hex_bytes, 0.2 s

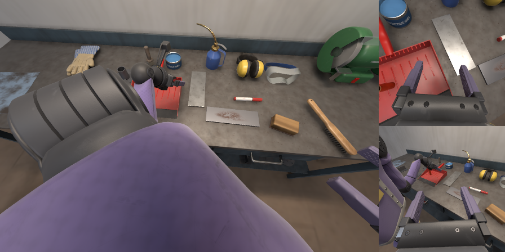R 231 182 23, -53 12 84, 85 -2 53, 68. L -61 379 405, 42 67 61, 83 0 -56, 68. Camera 508, 0 89 45, 100 0 0

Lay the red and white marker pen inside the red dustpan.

80080080080080080000090A9C28BF6AE7FC928000
